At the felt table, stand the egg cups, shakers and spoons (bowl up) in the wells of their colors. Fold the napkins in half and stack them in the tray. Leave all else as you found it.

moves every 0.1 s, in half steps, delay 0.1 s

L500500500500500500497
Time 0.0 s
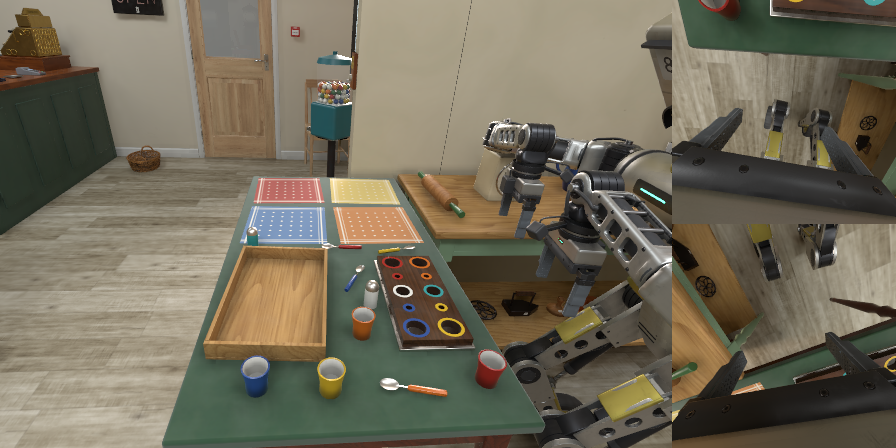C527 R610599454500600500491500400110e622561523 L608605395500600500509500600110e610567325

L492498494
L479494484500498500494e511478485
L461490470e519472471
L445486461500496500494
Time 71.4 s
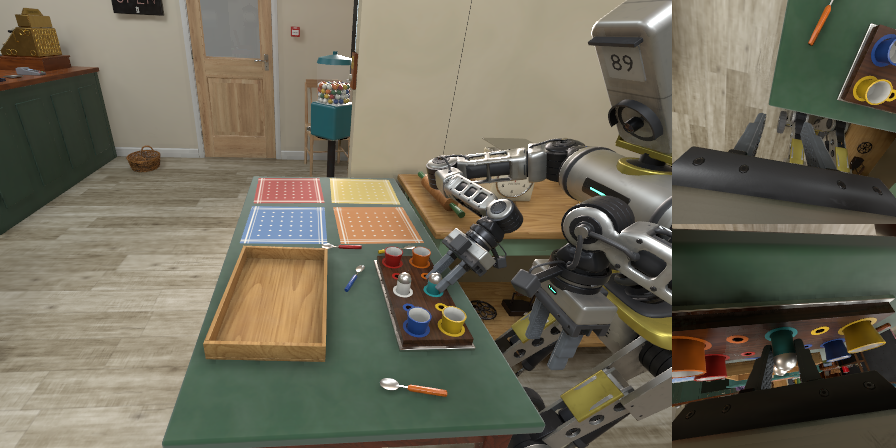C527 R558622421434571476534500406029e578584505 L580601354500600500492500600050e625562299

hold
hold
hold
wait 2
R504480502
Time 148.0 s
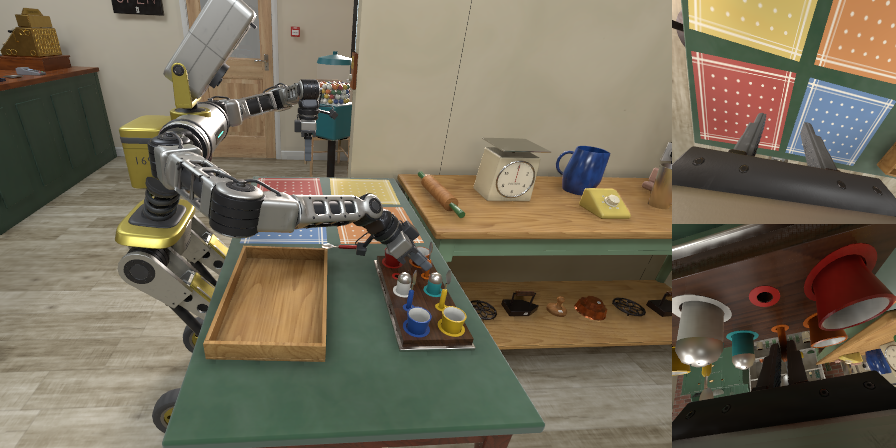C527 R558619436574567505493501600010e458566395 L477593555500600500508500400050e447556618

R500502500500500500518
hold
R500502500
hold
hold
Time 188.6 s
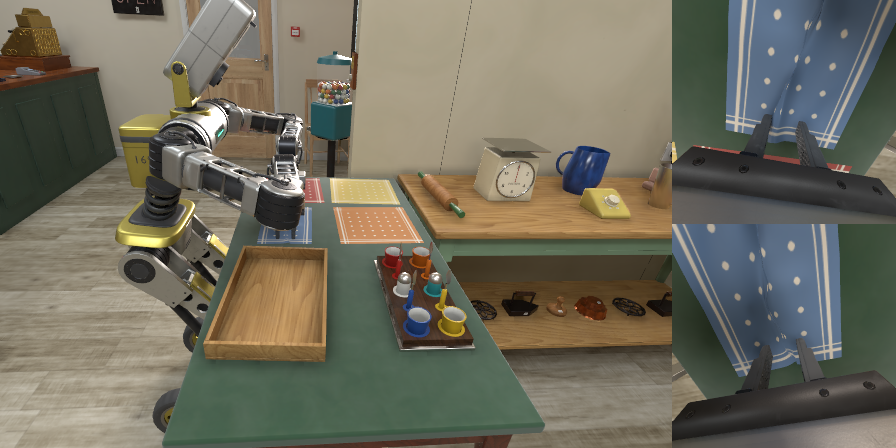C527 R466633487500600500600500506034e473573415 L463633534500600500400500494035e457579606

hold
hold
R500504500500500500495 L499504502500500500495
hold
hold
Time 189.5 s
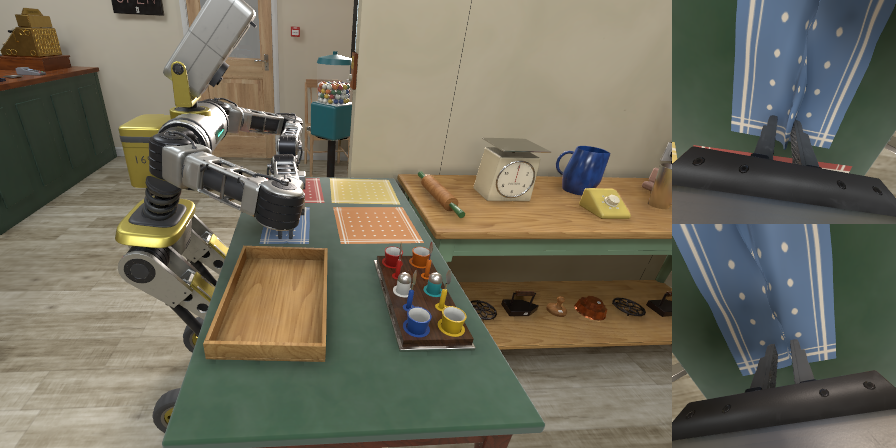C527 R466633487500600500600500506020e473573415 L463633534500600500400500494020e457579606

L500506500
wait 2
R500504500500500500497 L500506500500500500496
hold
L500504500
hold
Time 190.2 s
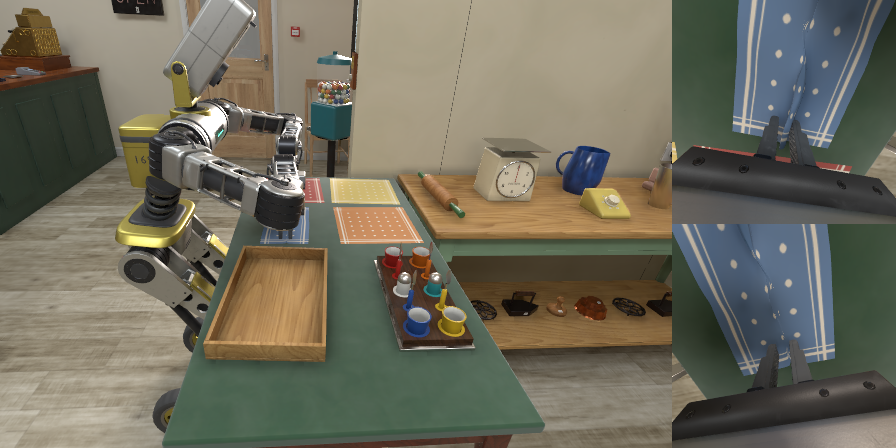C527 R466633487500600500600500506017e473573415 L463633534500600500400500494016e457579606

hold
hold
hold
L500506500
hold
hold
hold
L500504500
hold
hold
hold
hold
L502506501
hold
hold
R500506500 L499504502
hold
R500504500 L500506500
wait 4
L500504500
hold
hold
L500506500
hold
hold
L500504500
hold
hold
L500506500
hold
hold
hold
L500504500
hold
hold
L500506500
hold
hold
L500504500
R500506500
hold
R500504500 L500506500
hold
R500504500500500500496 L500506500500500500497
hold
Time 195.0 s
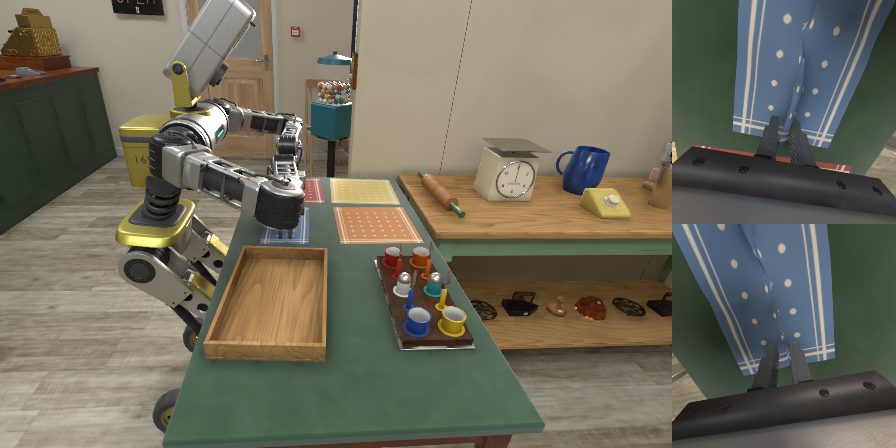C527 R466633487500600500600500506017e473573415 L463633534500600500400500494016e457579606

L500504500
hold
R501504498500500500494 L502504501500500500493
R501504498500500500494 L502506501500500500493
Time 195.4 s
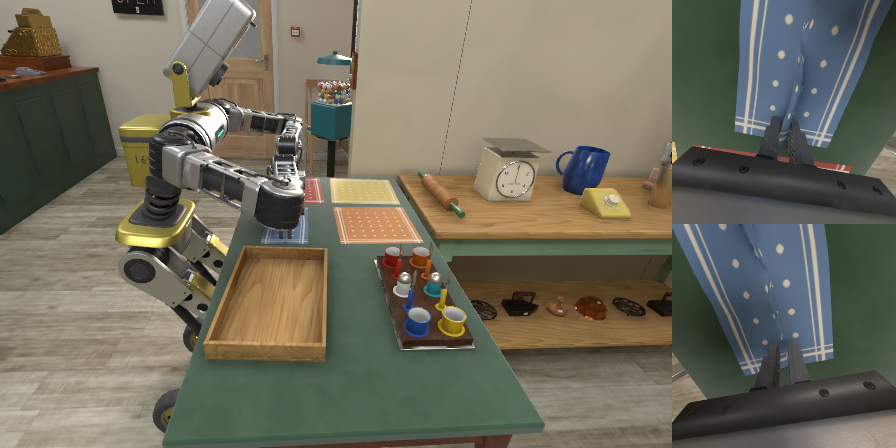C527 R466633487500600500600500506004e473573415 L463633534500600500400500494003e457579606

R500504500500500500495 L500506500500500500495
hold
L500504500
R500506500
hold
R500504500
L500506500
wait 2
R500500500
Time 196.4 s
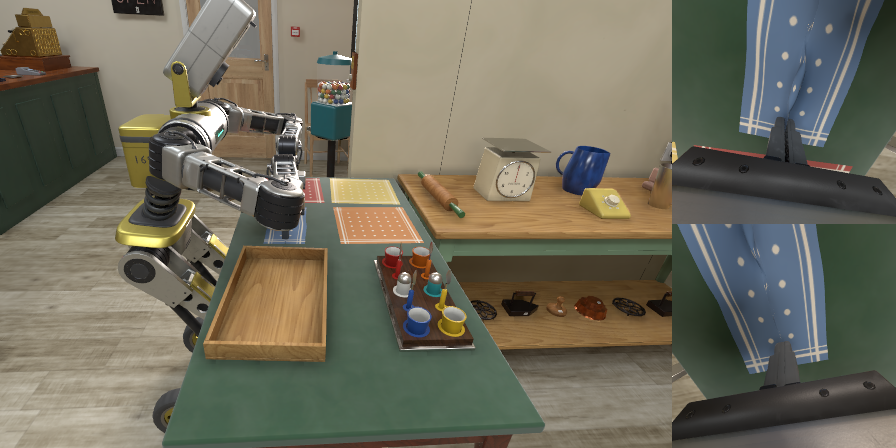C527 R466633487500600500600500506000e473573415 L463633534501600500400500494002e457579606

hold
hold
hold
R500500500500500500514
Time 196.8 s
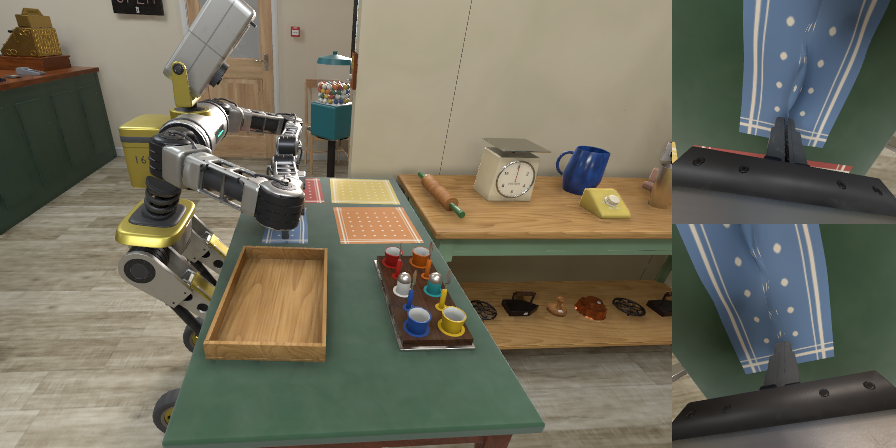C527 R466633487500600500600500506000e473573415 L463633534500600500400500494002e457579606

hold
hold
hold
R502500501500500500512
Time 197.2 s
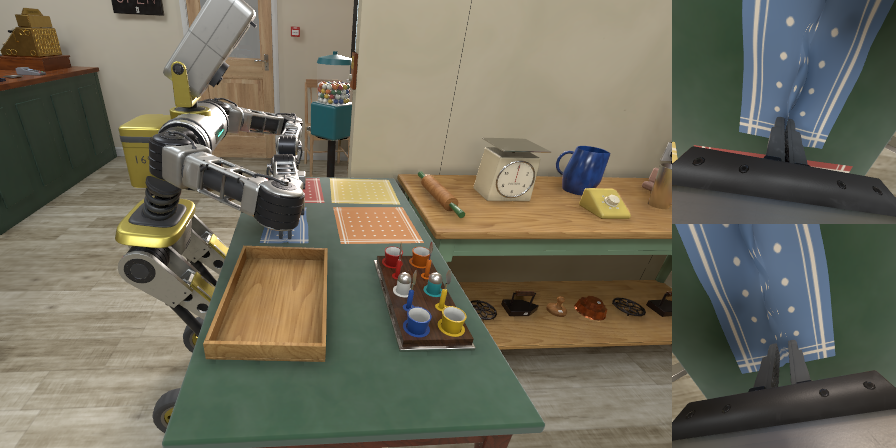C527 R466633487500600500600500506014e473573415 L463633534500600500400500494002e457579606

hold
R500500500500500500512
hold
R500502500500500500512
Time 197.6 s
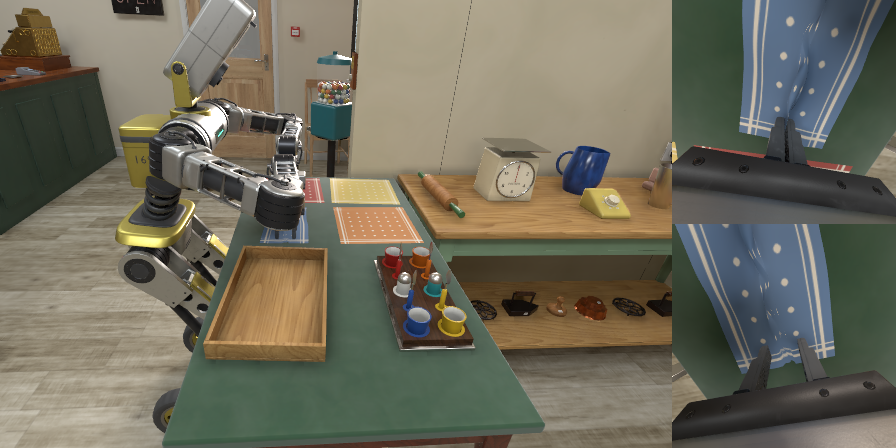C527 R466633487500600500600500506038e473573415 L463633534500600500400500494002e457579606

hold
R500500500500500500512
hold
R500500500500500500512
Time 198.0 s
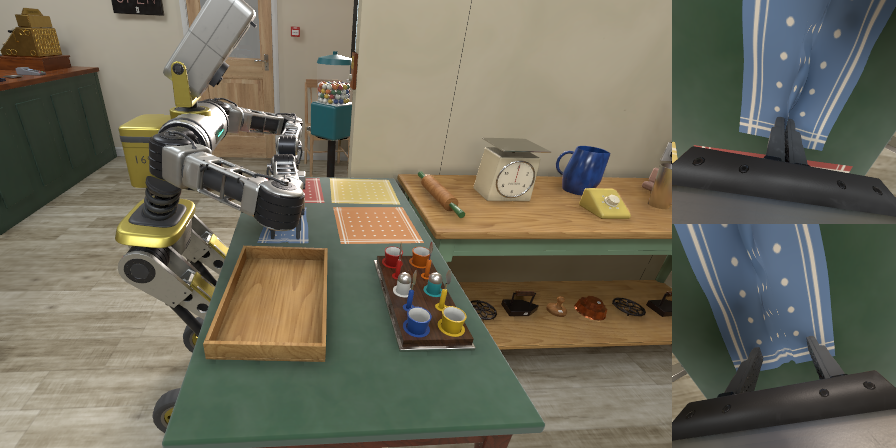C527 R466633487500600500600500506062e473573415 L463633534500600500400500494002e457579606

hold
R502500501500500500512
hold
R500500500500500500512
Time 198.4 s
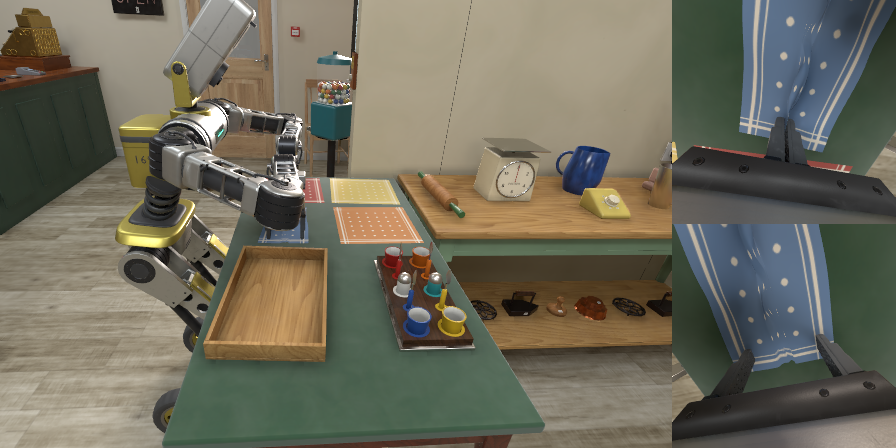C527 R466633487500600500600500506086e473573415 L463633534500600500400500494002e457579606

hold
R500502500500500500512
hold
hold
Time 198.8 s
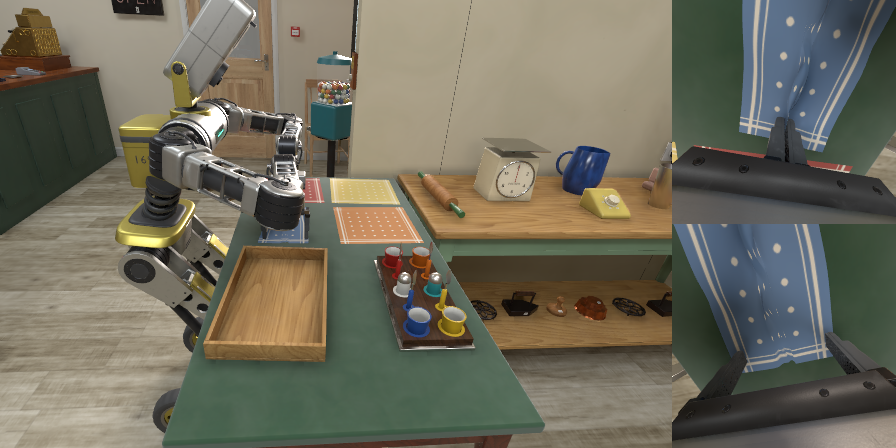C527 R466633487500600500600500506110e473573415 L463633534500600500400500494002e457579606

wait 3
R502502501
hold
hold
R500500500500500500500
R500496500
R500494500
R500494500
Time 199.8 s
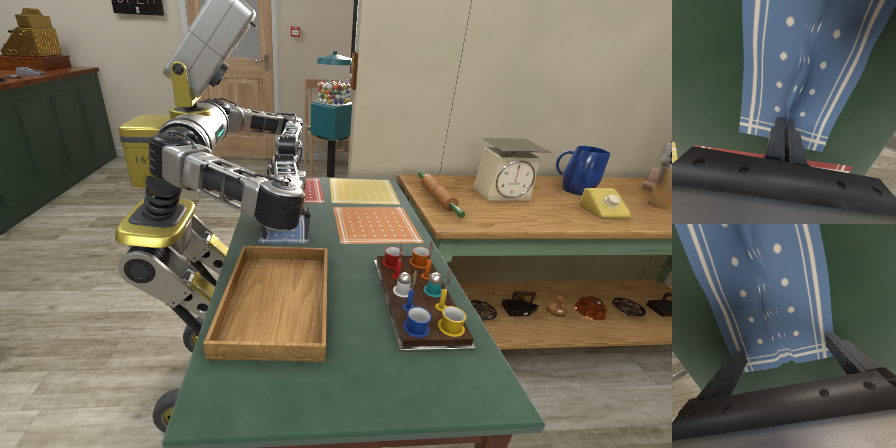C527 R466632487500600500600500506110e473573415 L463633534500600500400500494002e457579606

hold
hold
R500502500500500500460
hold
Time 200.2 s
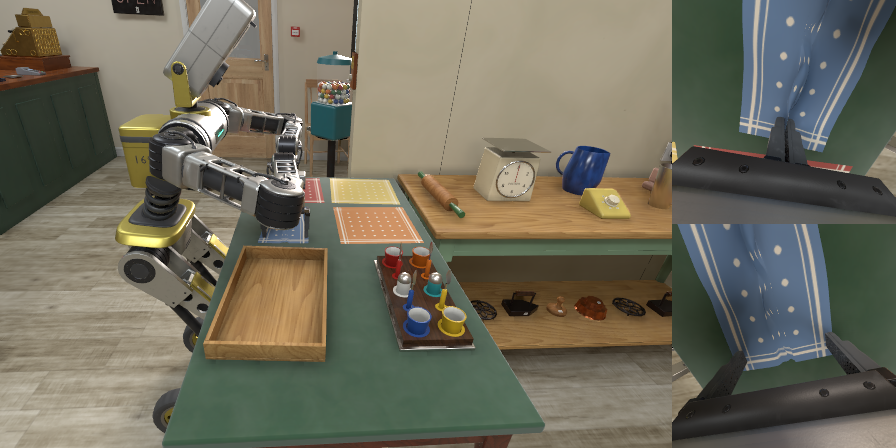C527 R466632487500600500600500506110e473573415 L463633534500600500400500494002e457579606

hold
hold
R502500501500500500460
R502500501500500500460
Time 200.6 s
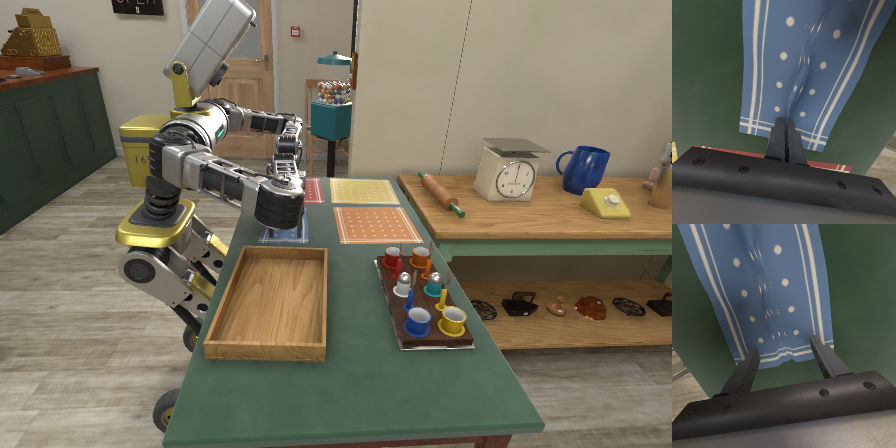C527 R466632487500600500600500506070e473573415 L463633534500600500400500494002e457579606

R500500500500500500486
hold
hold
hold
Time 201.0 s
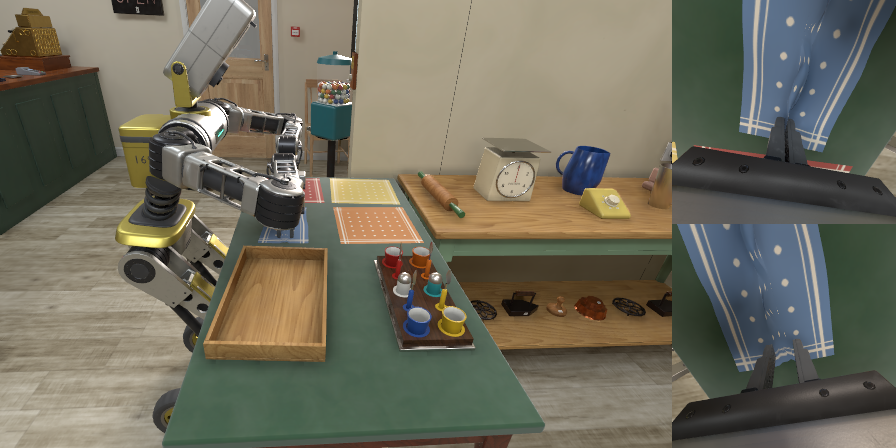C527 R466632487500600500600500506026e473573415 L463633534500600500400500494002e457579606

hold
R500504500
R500508500
R502508501
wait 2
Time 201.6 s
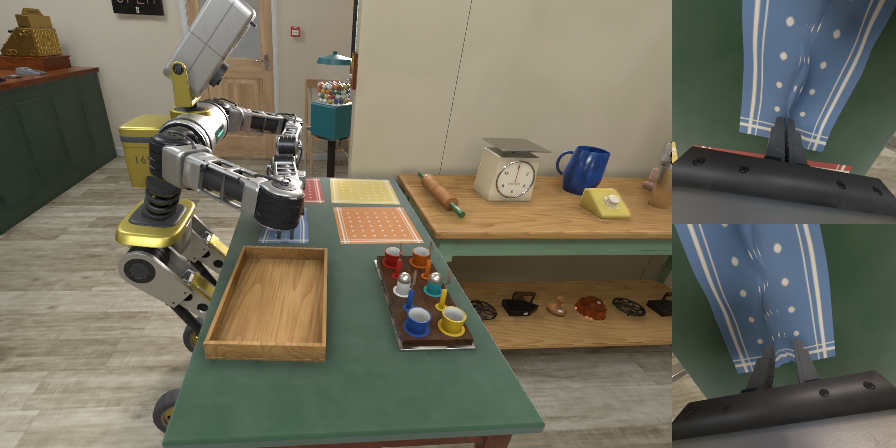C527 R466633487500600500600500506026e473573415 L463633534501600500400500494002e457579606

R500502500
hold
hold
R500504500
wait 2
R500506500
R500506500500500500510
hold
R500504500
hold
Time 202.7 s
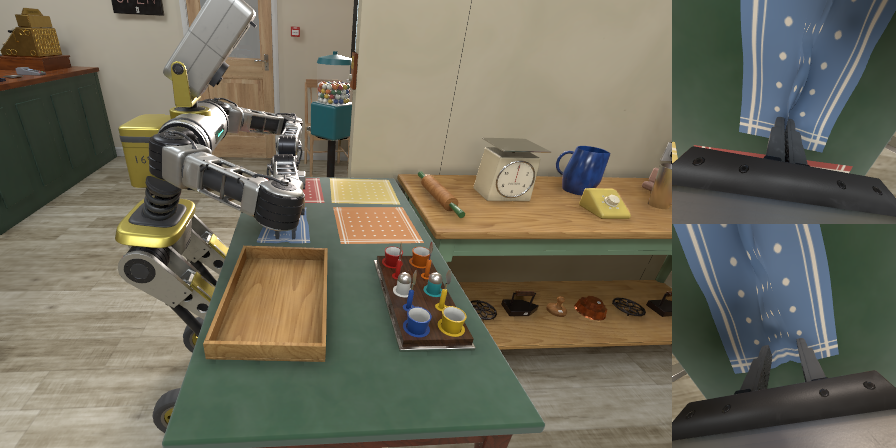C527 R466633487500600500600500506036e473573415 L463633534500600500400500494002e457579606

R500504500500500500510
R500506500
R500506500500500500510
hold
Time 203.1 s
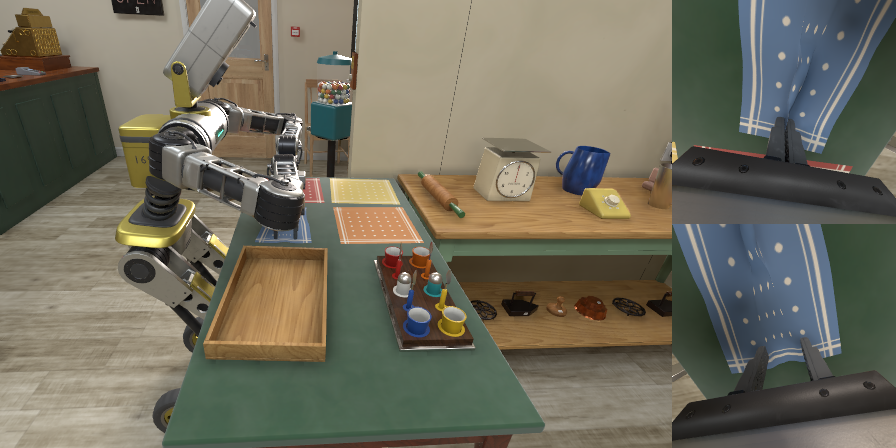C527 R466633487500600500600500506046e473573415 L463633534501600500400500494002e457579606

R500504500500500500511
hold
R500506500498500499510
hold
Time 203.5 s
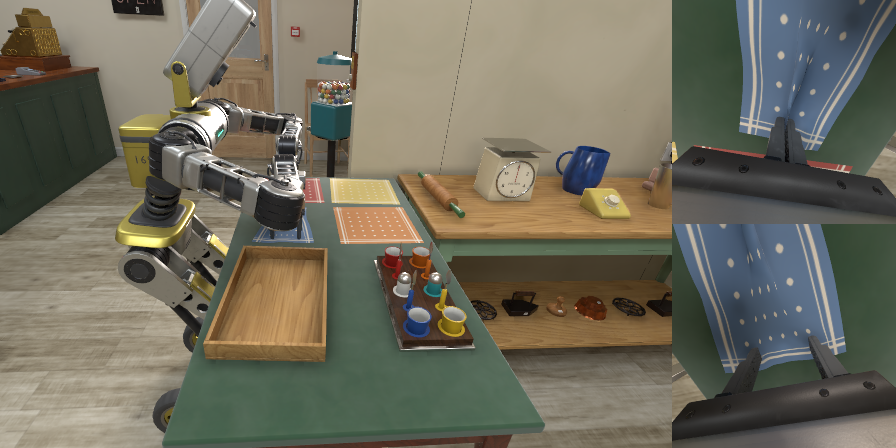C527 R466633487500600500600500506066e473573415 L463633534500600500400500494002e457579606

R499506497500500500510
hold
R499506497500500500510
hold
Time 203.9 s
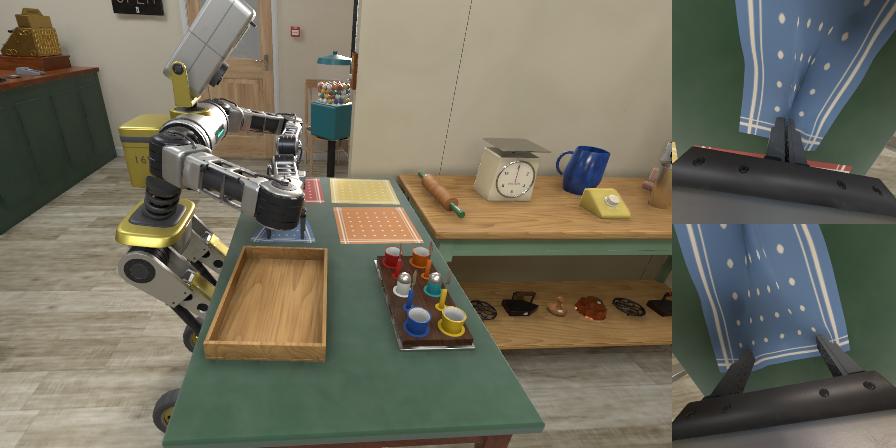C527 R466633487500600500600500506086e473573415 L463633534501600500400500494002e457579606

R501506498498500499510
hold
hold
hold
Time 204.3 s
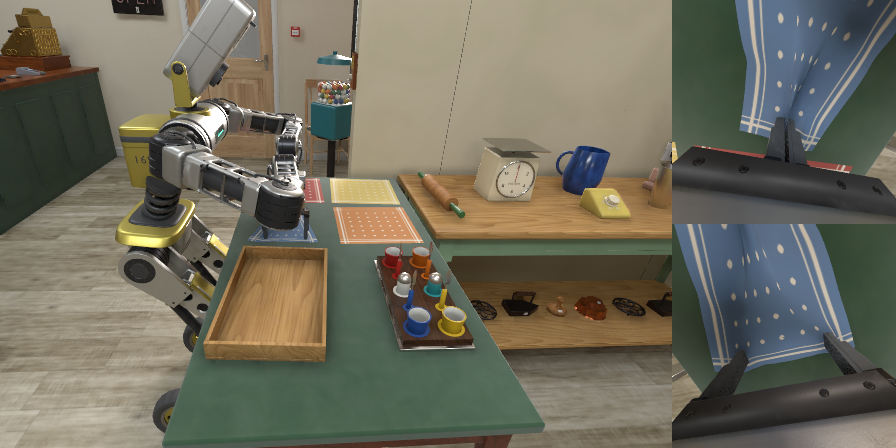C527 R466633487500600500600500506105e473573415 L463633534501600500400500494002e457579606

hold
hold
hold
hold
R499506497500500500497
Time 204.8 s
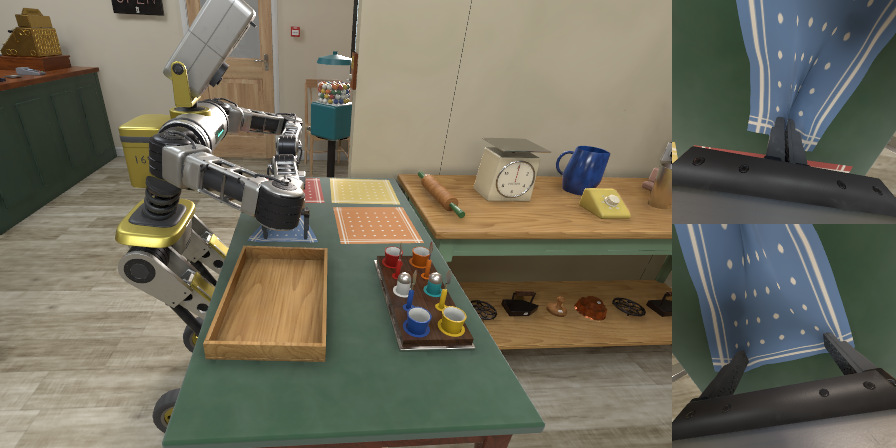C527 R466633487500600500600500506105e473573415 L463633534501600500400500494002e457579606

hold
hold
hold
R501504498498500499496
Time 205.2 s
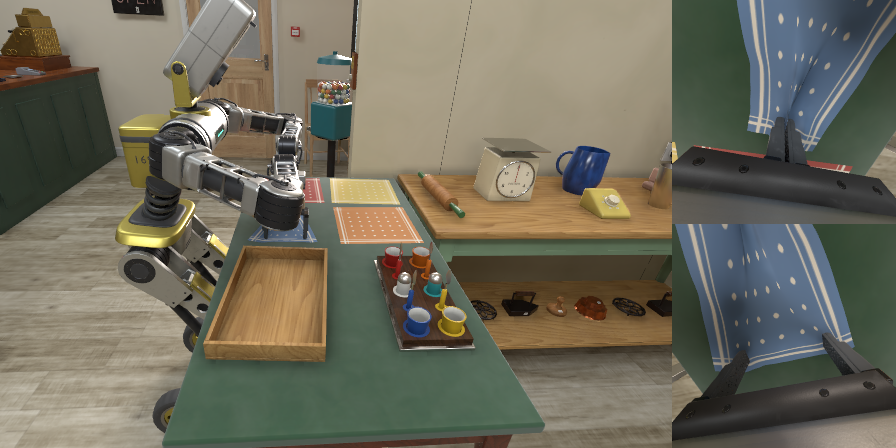C527 R466633487500600500600500506102e473573415 L463633534501600500400500494002e457579606

hold
R501506498
hold
R501506498500500500497
R501504498
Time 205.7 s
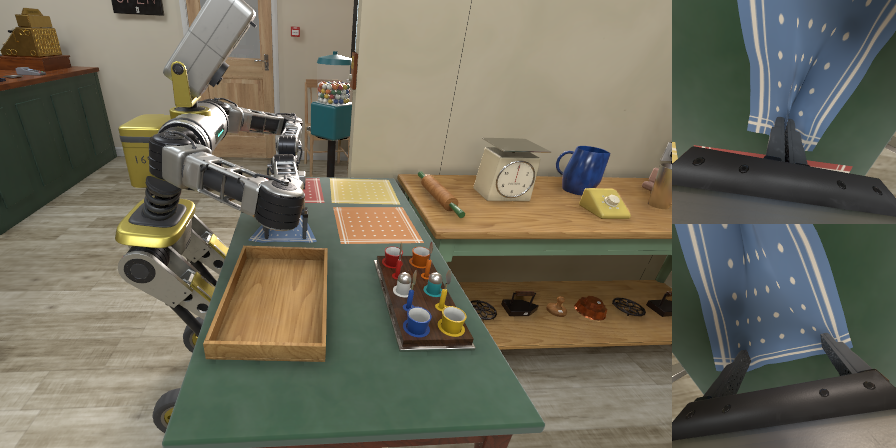C527 R466633487500600500600500506098e473573415 L463633534501600500400501494002e457579606

hold
hold
R501506498500500500496
hold
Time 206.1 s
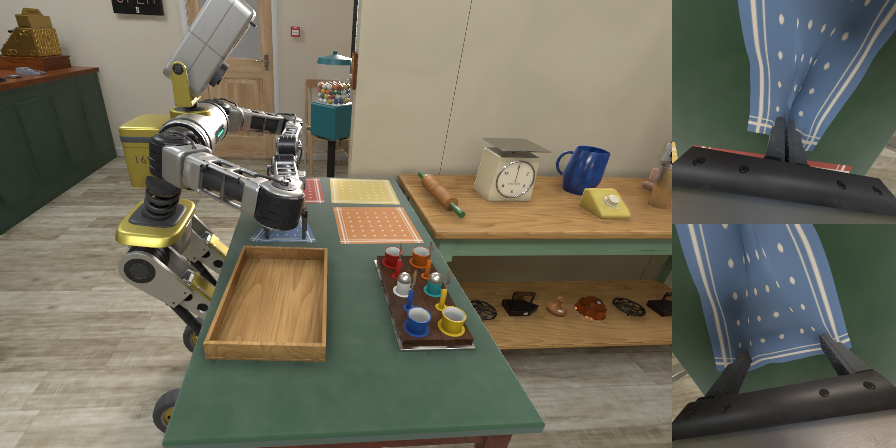C527 R466633487500600500600500506092e473573415 L463633534500600500400500494002e457579606

R500504500
hold
R501504498498500499497
hold
hold
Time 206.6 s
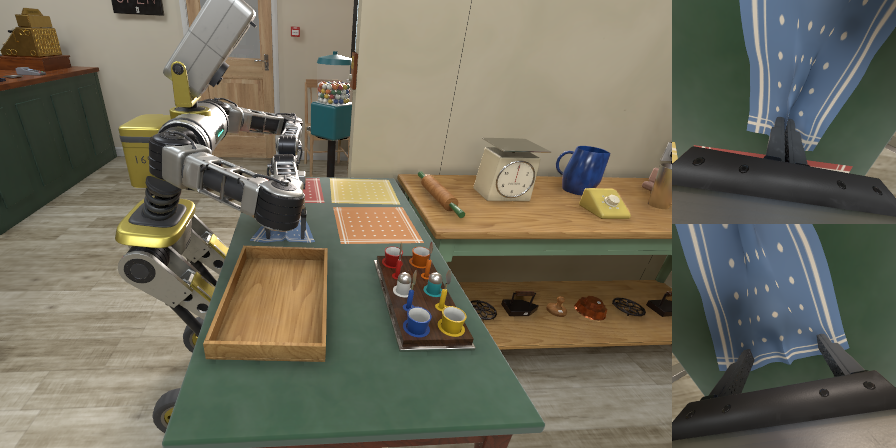C527 R466633487500600500600500506089e473573415 L463633534500600500400500494002e457579606

hold
R500504500500500500496
hold
hold
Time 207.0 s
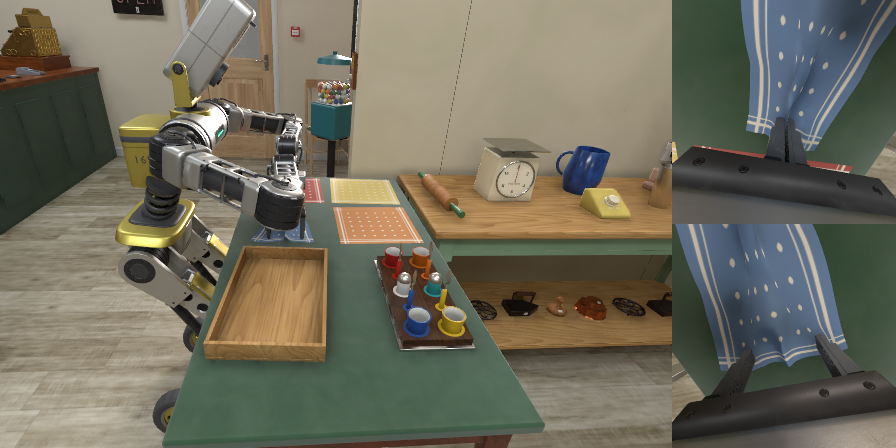C527 R466633487500600500600500506085e473573415 L463633534500600500400500494002e457579606

hold
R501504498500500500497
R501504498500500500497
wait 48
R500502500500500500496
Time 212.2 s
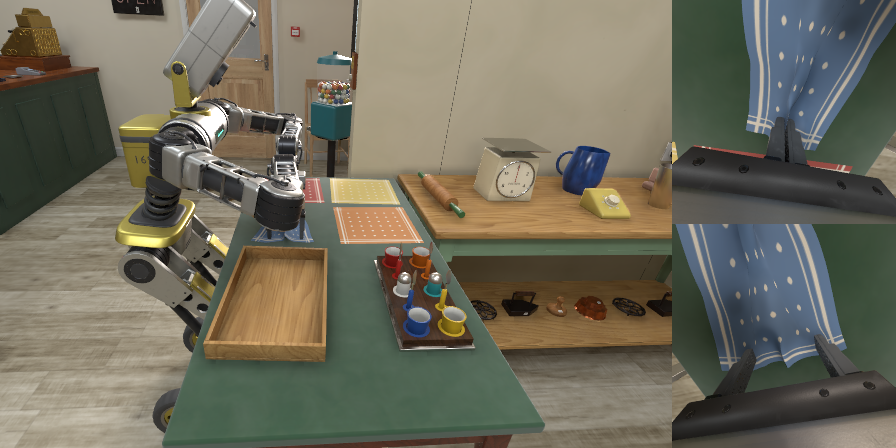C527 R466633487500600500600500506082e473573415 L463633534501600500400500494002e457579606

R500504500
hold
hold
R501504498498500499496
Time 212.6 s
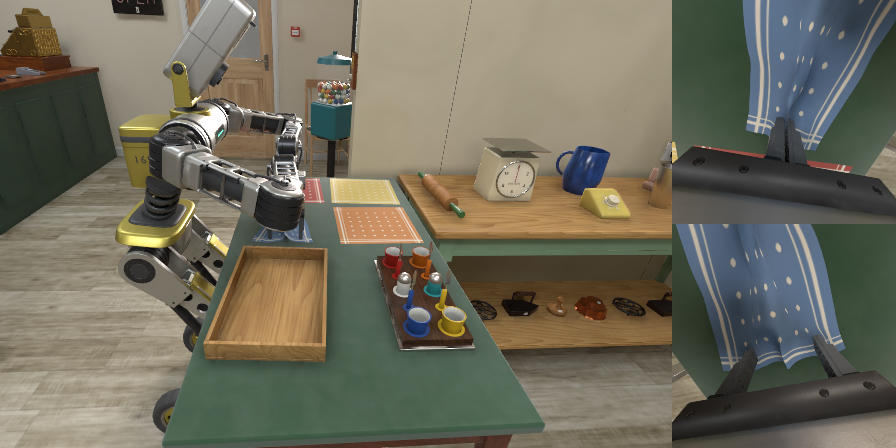C527 R466633487500600500600500506078e473573415 L463633534500600500400500494002e457579606

hold
hold
hold
R500504500500500500497
hold
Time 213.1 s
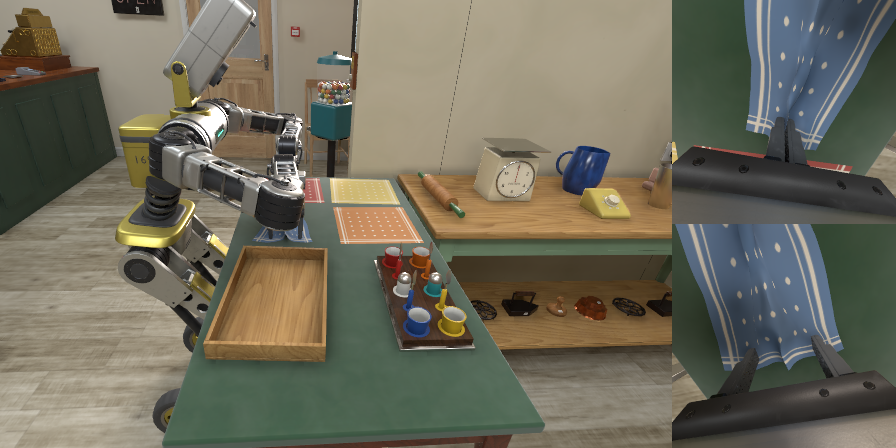C527 R466633487500600500600500506074e473573415 L463633534500600500400500494002e457579606

hold
hold
R501504498500500500496
hold
hold
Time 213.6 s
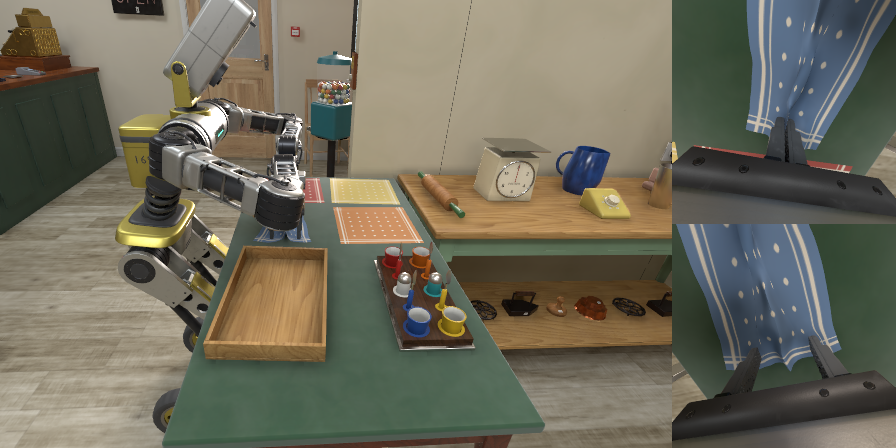C527 R466633487500600500600500506067e473573415 L463633534500600500400500494002e457579606

hold
R500506500
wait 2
R500506500500500500496
R500504500
hold
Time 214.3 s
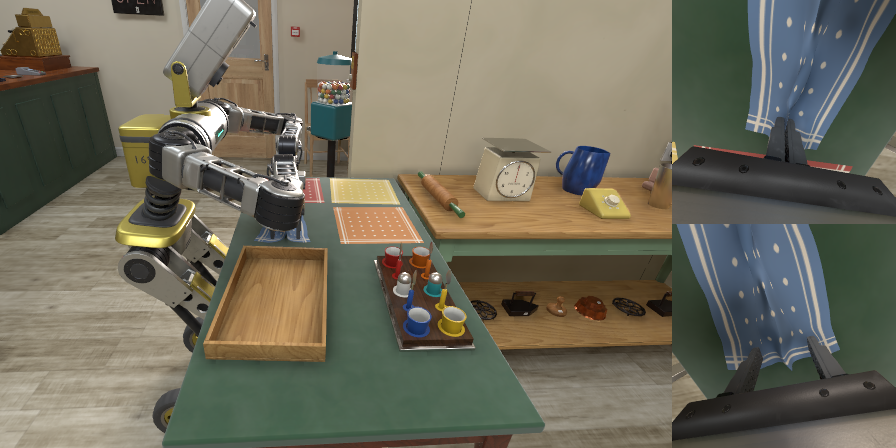C527 R466633487500600500600500506063e473573415 L463633534501600500400501494002e457579606

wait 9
R503506499
hold
R501504498
hold
R500504500500500500495
hold
hold
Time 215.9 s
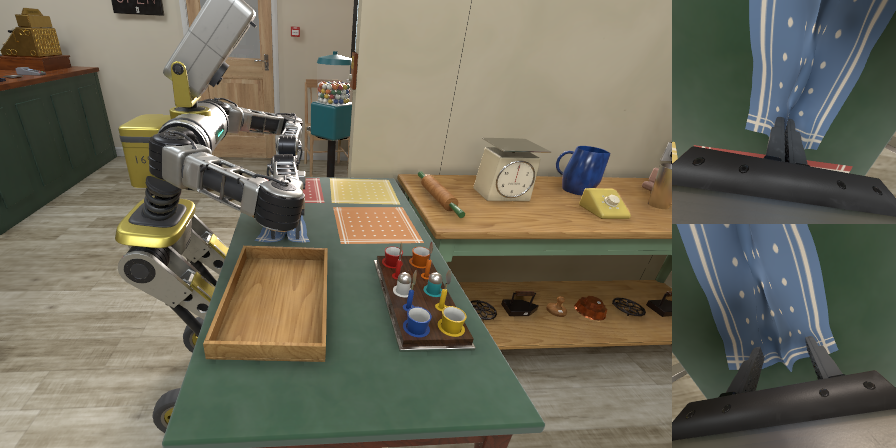C527 R466633487500600500600500506058e473573415 L463633534501600500400500494002e457579606

hold
R500506500498500499496
hold
R503504499500500500500
hold
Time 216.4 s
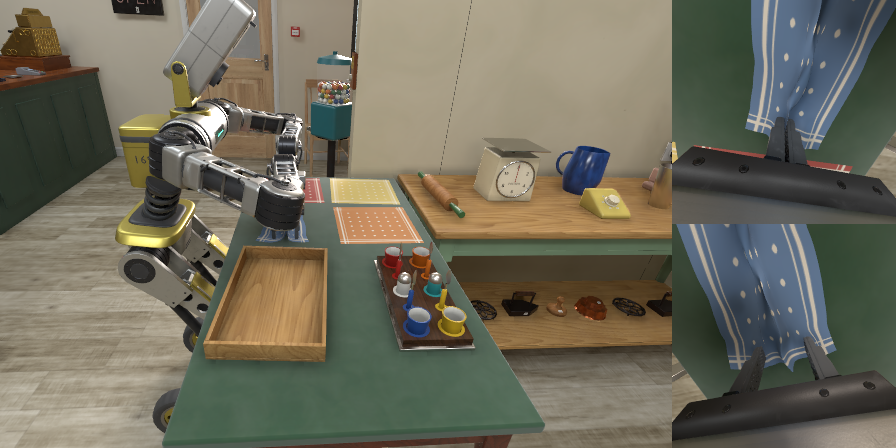C527 R466633487500600499600500506054e473573416 L463633534501600500400501494002e457579606

R500504500500500500497
R500504500500500500497
hold
R500506500
hold
hold
hold
hold
R500504500
hold
R500506500
hold
hold
hold
hold
R500504500
hold
R500506500
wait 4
R500504500
hold
R500506500
hold
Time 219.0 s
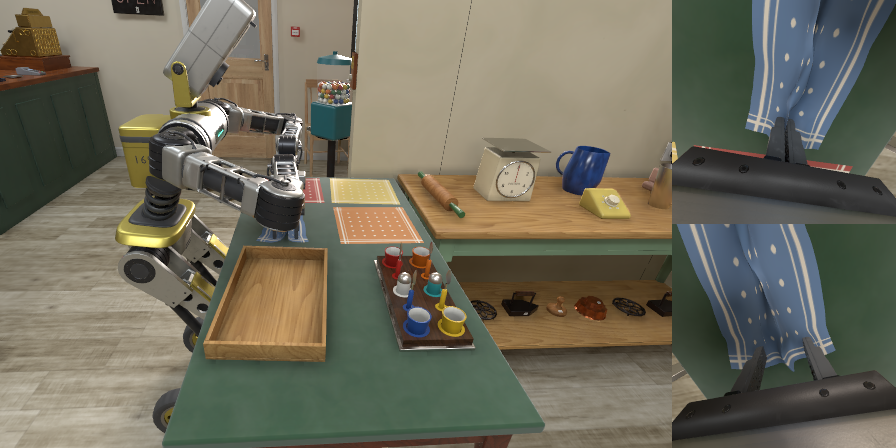C527 R466633487500600500600500506051e473573415 L463633534501600500400500494002e457579606

hold
hold
hold
R500504500
hold
R500506500
hold
hold
hold
hold
R500504500
hold
R500506500
hold
hold
hold
hold
R500504500
hold
R500506500
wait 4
R500504500500500500495
hold
hold
R500506500
R500506500500500500496
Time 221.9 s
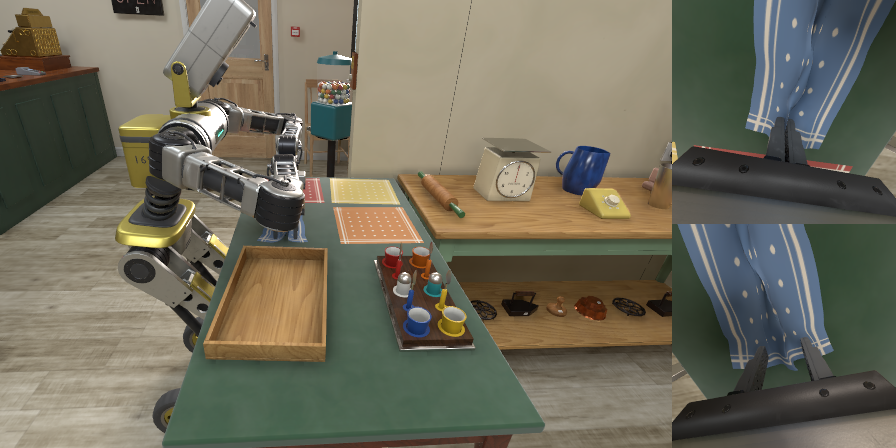C527 R466633487500600500600500506047e473573415 L463633534500600500400500494002e457579606

hold
hold
hold
R501504498500500500496
hold
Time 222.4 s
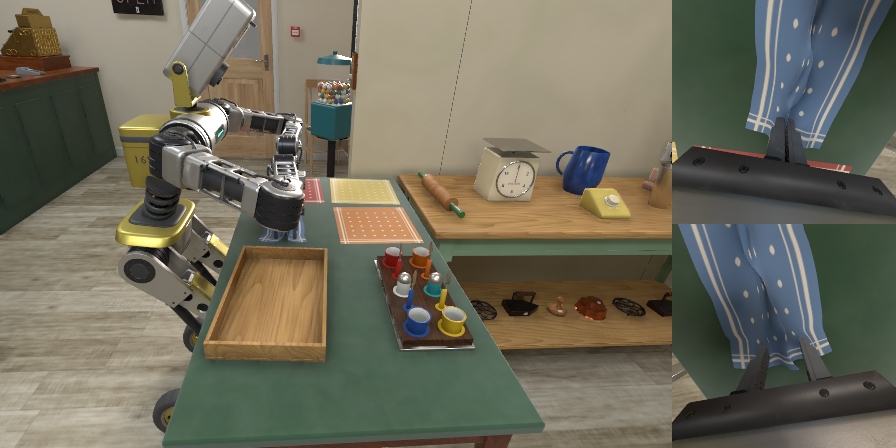C527 R466633487500600500600500506043e473573415 L463633534501600500400501494002e457579606

R500506500
hold
R501506498500500500496
hold
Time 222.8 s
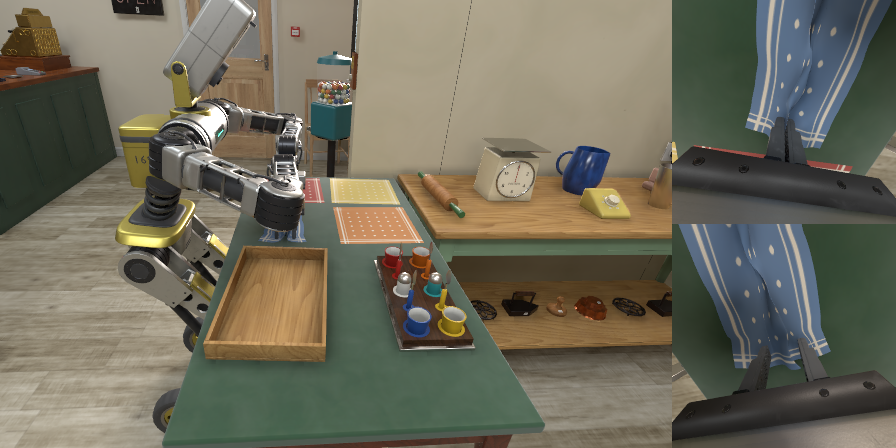C527 R466633487500600500600500506035e473573415 L463633534501600500400500494002e457579606

hold
hold
R500506500498500499496
hold
hold
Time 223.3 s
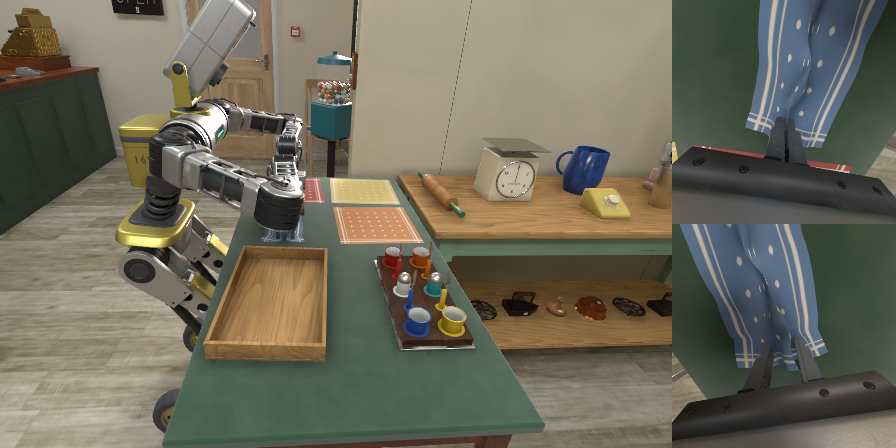C527 R466633487500600500600500506031e473574415 L463633534501600500400501494002e457579606

hold
hold
R503504499
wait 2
R500504500500500500494
hold
R500506500
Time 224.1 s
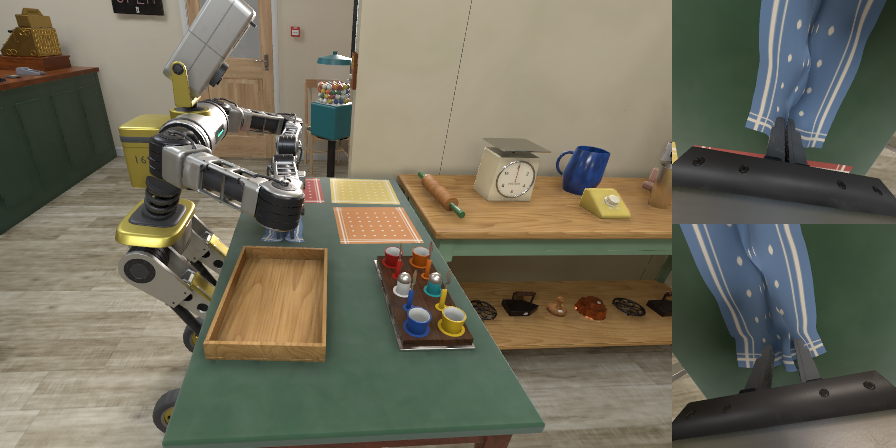C527 R466633487500600500600500506025e473573415 L463633534501600500400500494002e457579606

hold
R501506498500500500496
hold
R500506500500502500495
hold
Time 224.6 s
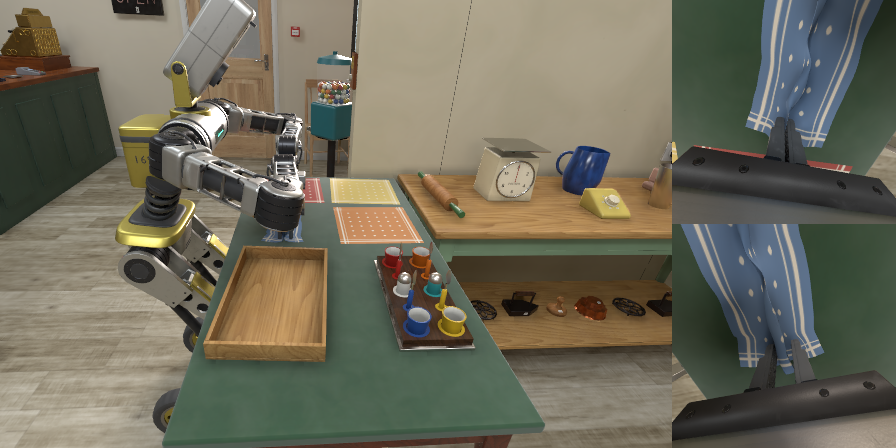C527 R466633487500600500600500506021e473573415 L463633534501600500400501494002e457579606

R500506500500500500496
hold
R501506498500500500494
R501504498500500500494
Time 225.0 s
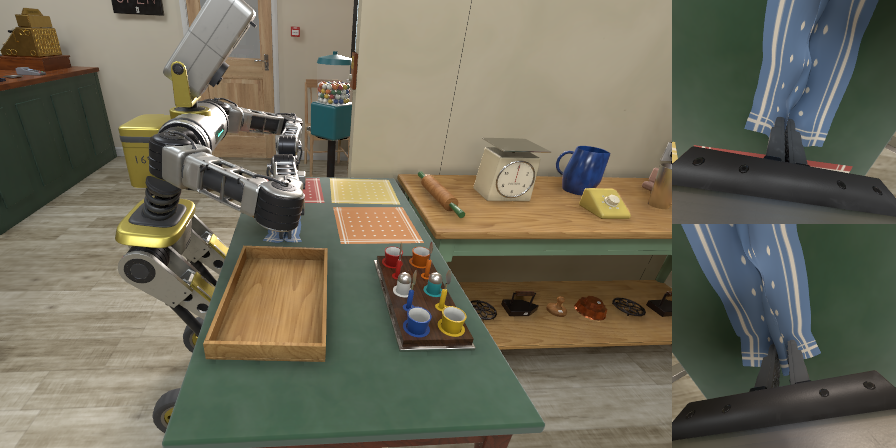C527 R466633487500600500600500506013e473574415 L463633534501600500400501494002e457579606

R501504498500500500495
hold
hold
hold
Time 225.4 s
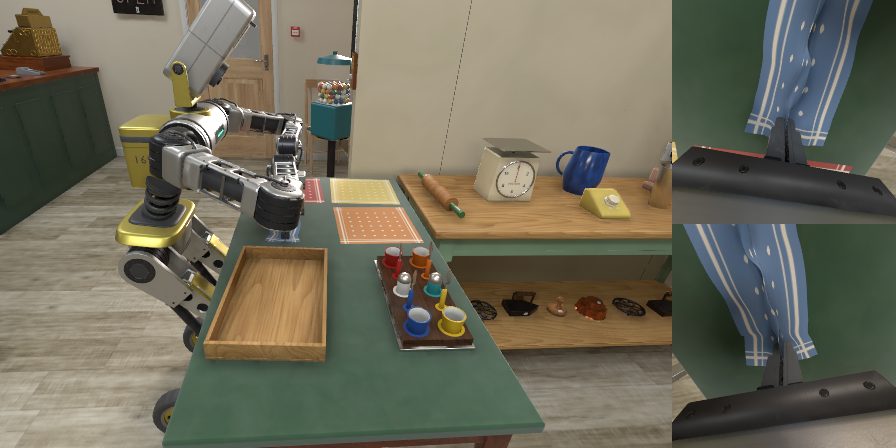C527 R466633487500600500600500506002e473574415 L463633534501600500400501494002e457579606

R500506500
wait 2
R501498498 L500498500
R501490498 L500490500
R500480500 L500480500
R500472500 L499472502
R502468501 L502468501
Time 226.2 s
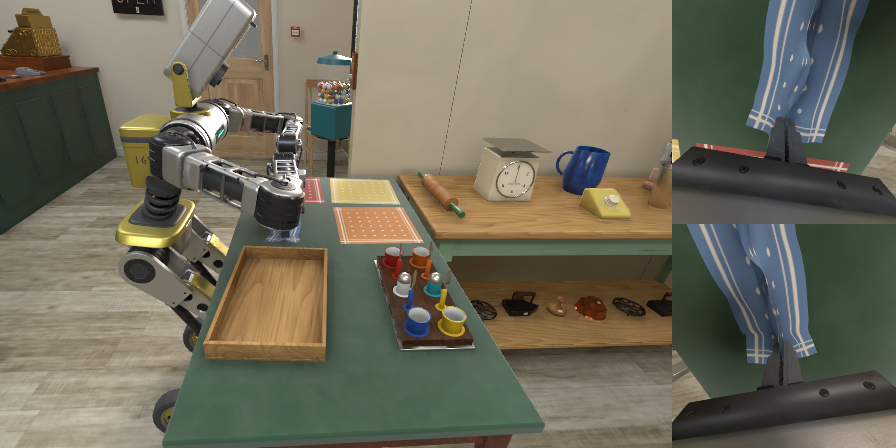C527 R466631487500600500600500506002e473572415 L463631534500600500400500494002e457578606

R502468501 L500468500
R500468500 L500468500502500501500
R500468500 L500468500
R500468500 L500468500
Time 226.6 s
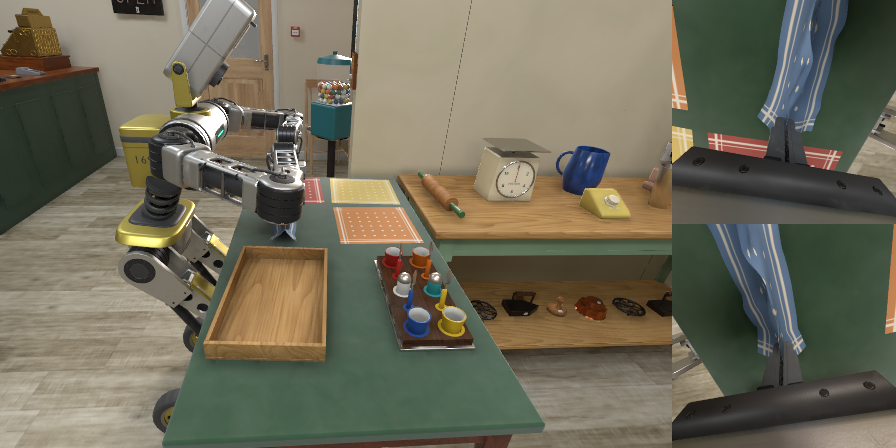C527 R466624487500600500600500506002e473569415 L463624534500600500400500494002e458575606

R500468500497500501500 L500468500
R500468500 L500468500
R499468502 L502468501
R500468500 L500468500
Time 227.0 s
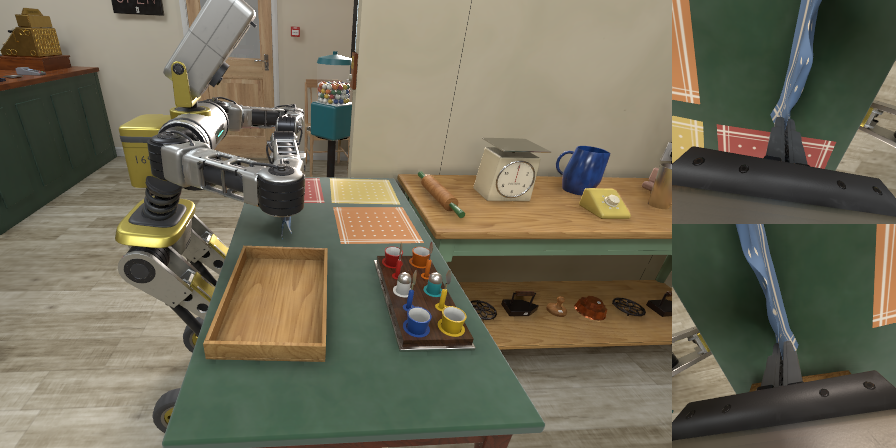C527 R466616487500600499600500506002e474565416 L463616534500600500400500494002e459571606

R502466501 L500466500500498500500
R500468500 L500468500
R500468500 L500468500
R500468500 L500468500
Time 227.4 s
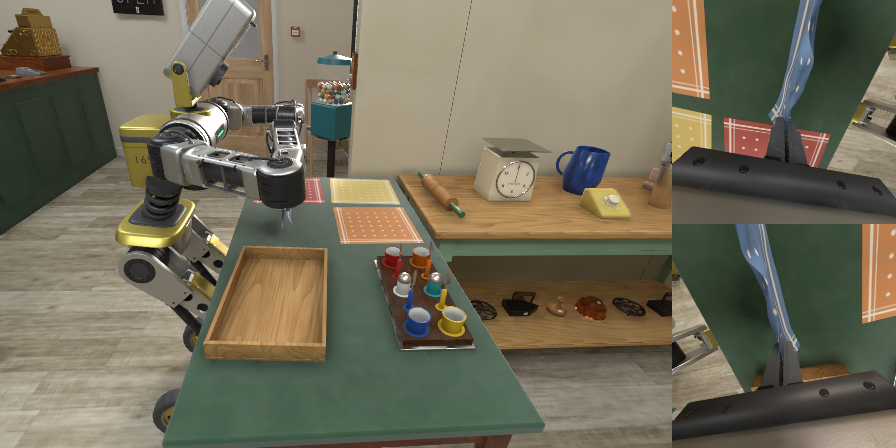C527 R466609487500600499600500506002e474561416 L463609534500600500400500494002e459567605

R502468501 L501468498e503468499
R500472500e500488500 L500472500e499460502
R500476500e498484499 L500478500e499466502
R500484500 L500482500e498482504
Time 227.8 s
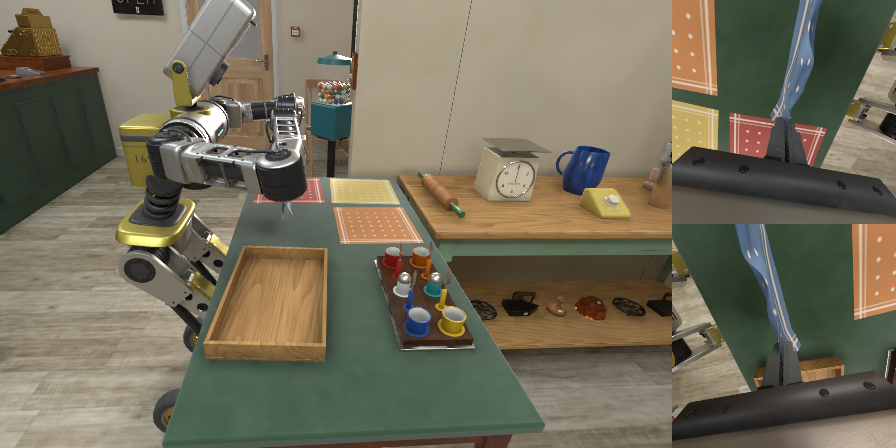C527 R466602487500600499600500506002e474558416 L463602534500600500400500493002e460561605

R500488500 L500486500e500492500
R500494500 Le500498500
hold
hold
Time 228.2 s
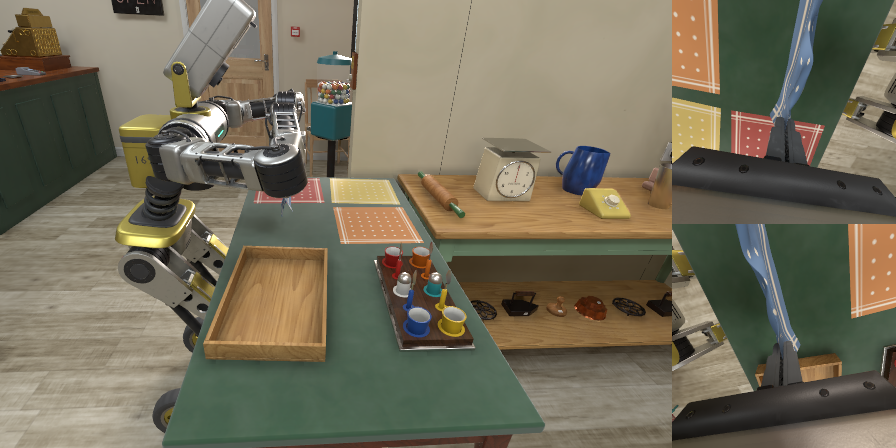C527 R466600487500600499600500506002e474556417 L463600534500600500400500494002e460558605

hold
hold
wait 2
B500500499
B500500497
